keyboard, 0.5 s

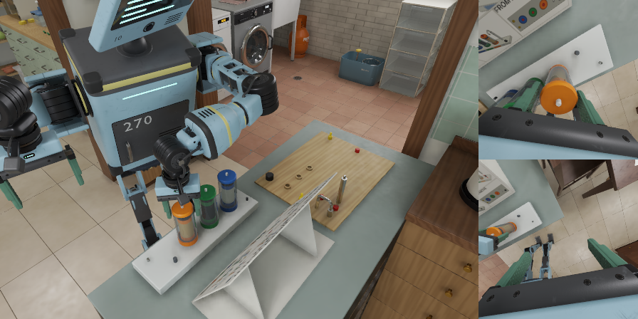R -409 466 486, 0 100 0, -83 0 -56, 110. L -170 675 606, 0 100 0, -99 0 -11, 68. Base. Camera 1650, -1 63 78, 100 2 0

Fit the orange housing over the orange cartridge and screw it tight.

L> q35 x18
